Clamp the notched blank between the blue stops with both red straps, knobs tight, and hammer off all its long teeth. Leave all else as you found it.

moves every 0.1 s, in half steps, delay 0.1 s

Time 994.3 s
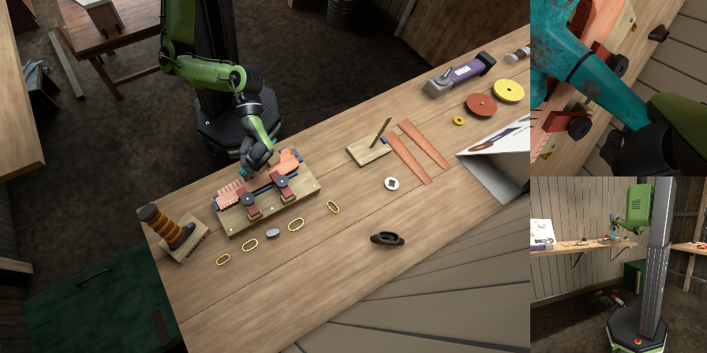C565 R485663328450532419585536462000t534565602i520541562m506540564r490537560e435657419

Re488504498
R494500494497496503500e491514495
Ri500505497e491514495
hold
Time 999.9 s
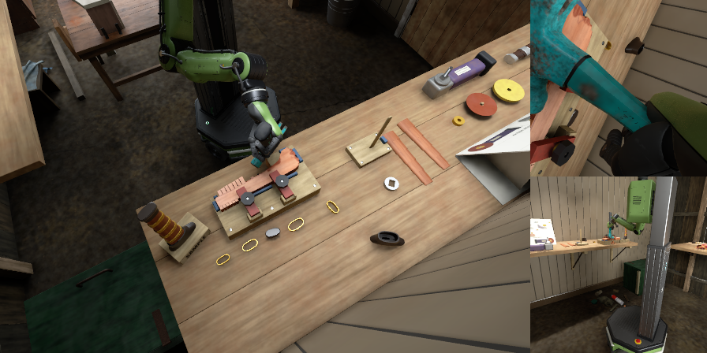C565 R501657344460551424591516463000t534565602i520542563m506540564r490537559e443658423

R597430622e599514520
R473514455494496517500e483498486
R364596320468484572500e389484466
R299614286462476591500e348462469
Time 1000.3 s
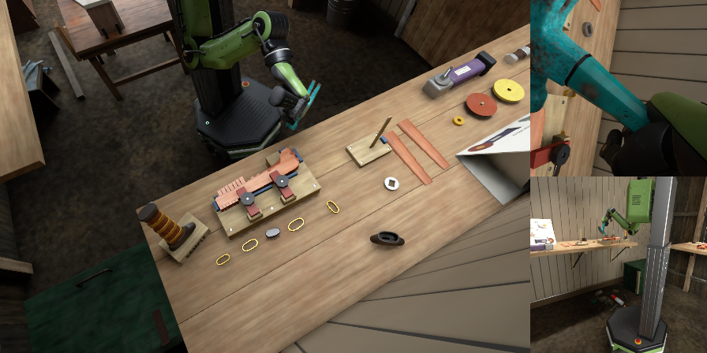C565 R500656342458548423591520463000t534565602i521542563m506540564r490537559e444656422

R290600327467472588500m499510499e361456481
R425528452489488532500e449488496
R497488495496496499500m499509497r499505488
R489488484r499506490e487492496
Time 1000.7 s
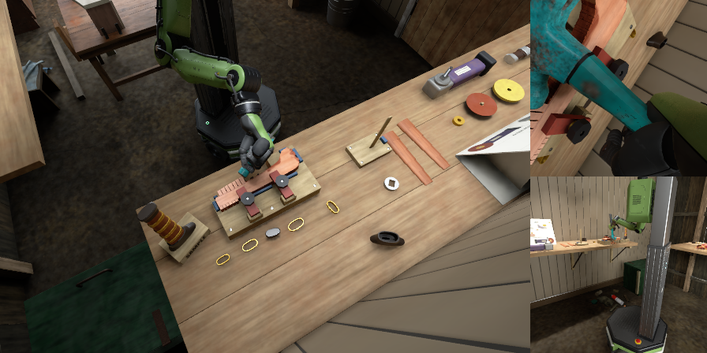C565 R486663328454531417587536465000t534565602i521542563m505540564r490537560e433652421

Re493502496
Re495516496
Re493514496
R490500492r499506489
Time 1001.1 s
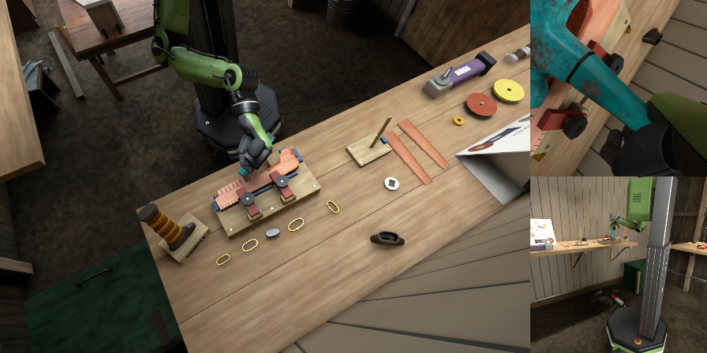C565 R486662328455532417587534465000t534565602i521542563m505540564r490537560e433651421

hold
R501494504503498499500
R562470554516510471500
R627436613532520441500
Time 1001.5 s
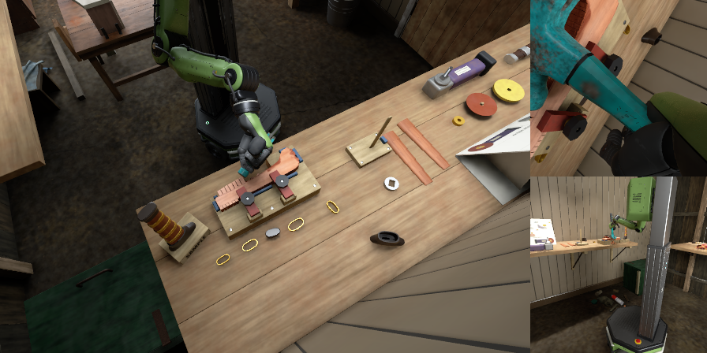C565 R489661331454538420588529463000t534565602i520541563m505539563r490537558e436652421

R661404662543524426500
R637402659542520436500e636510521
R525482525511502493500e536504499
R402584371480482554500r500506492e429498479
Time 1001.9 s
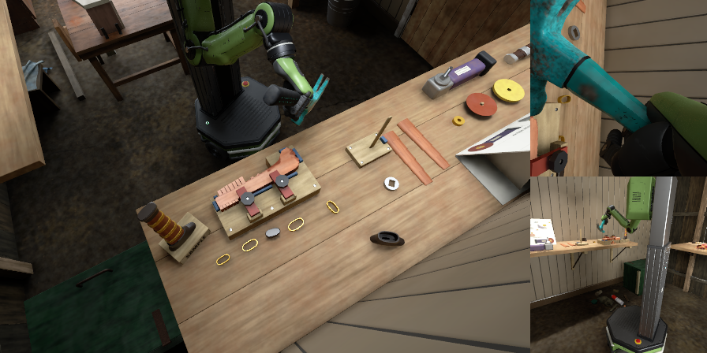C565 R512648355464566434590506456000t534565602i520541563m505539563r490537558e455654424

R312630299467472588500e361480475
R277624314469468593500e359470481
R357566402482478559500m500510500e415480491
R506492508501498498500r499504487
